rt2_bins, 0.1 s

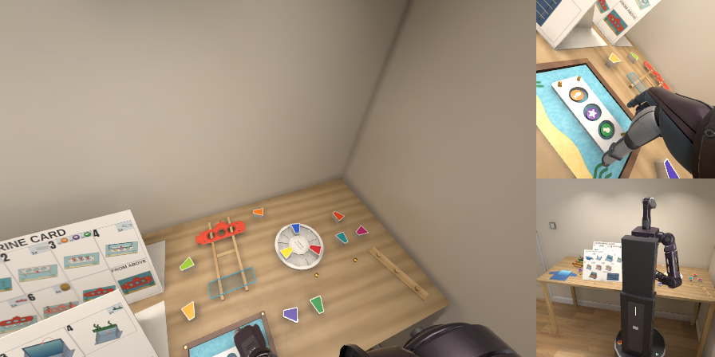R 180 29 46, 0 2 -100, 92 38 1, 58, tips 13 -9 104, 12 86 105, 5 37 62, -8 34 55, -18 33 50. Base. Camera 127 -18 724, 69 -14 -71, -21 -98 0

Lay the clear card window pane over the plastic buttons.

0 143 129 129 138 131 122 124 128 128 128 128 127 128 128 128 128 128 128 128 128 128 128 128 128 128
